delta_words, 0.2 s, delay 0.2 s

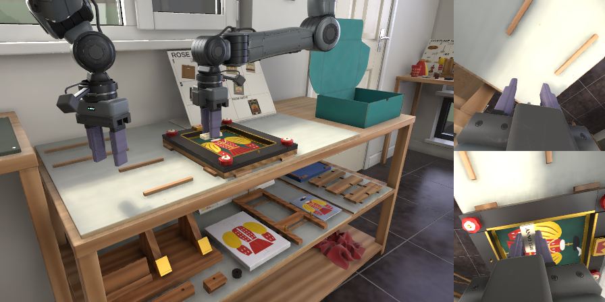R -45 243 771, 0 100 0, -62 0 79, 23. L -245 234 572, 0 100 0, 92 0 -40, 46. Base. Camera 326, 0 36 93, 100 1 0

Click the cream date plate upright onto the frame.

R right 74 down 5 near 34 tipaway 0 close 12 L right 0 B500500500
